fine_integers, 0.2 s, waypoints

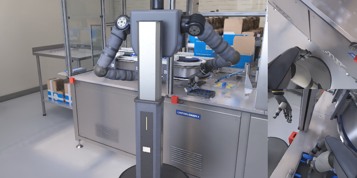R 414 -172 849, -34 6 -94, 30 95 -5, 1, tips 15 36 124, 16 58 125, 7 45 63, -10 43 56, -22 42 51. L 239 81 765, -8 -69 -72, -51 -59 62, 96, tips 15 12 123, 21 -106 124, 4 -106 125, -13 -107 122, -28 -104 102. Base. Camera -1548 -453 1416, 90 34 -28, 35 -93 -2
41350,-17245,84897,-4346,-27508,-76,62,1491,3574,12423,1616,5772,12519,672,4500,6274,-990,4317,5562,-2187,4203,5056,23867,8104,76542,22890,-6740,1643,9600,1503,1201,12308,2110,-10568,12423,397,-10622,12529,-1254,-10689,12155,-2814,-10438,10222,0,0,0

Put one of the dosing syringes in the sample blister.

41364,-17247,83583,-4394,-27539,-100,0,1641,4734,12070,1784,4722,12144,668,4447,6291,-1022,4259,5584,-2111,4119,5123,23872,8126,76532,22887,-6738,1641,9600,1503,1200,12308,2110,-10564,12424,397,-10617,12531,-1255,-10692,12153,-2814,-10436,10223,14,-1,-4
